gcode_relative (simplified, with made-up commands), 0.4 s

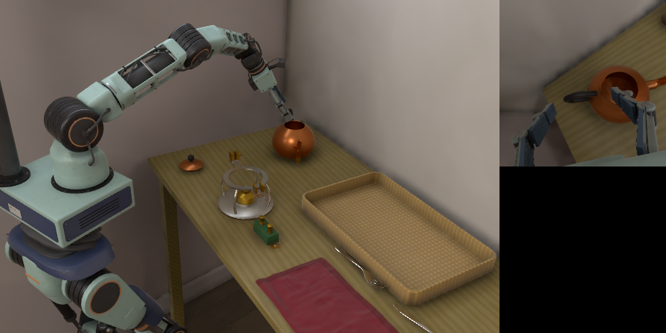R 820 -67 131, 44 -33 -84, -69 -72 -8, 111. Base. Camera -641 -1032 935, 68 52 -51, 61 -79 1

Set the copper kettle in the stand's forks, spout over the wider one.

G91 G1 X15.7 Y-12.1 Z-30.0 A0.1 B-0.5 C0.0 S110.8
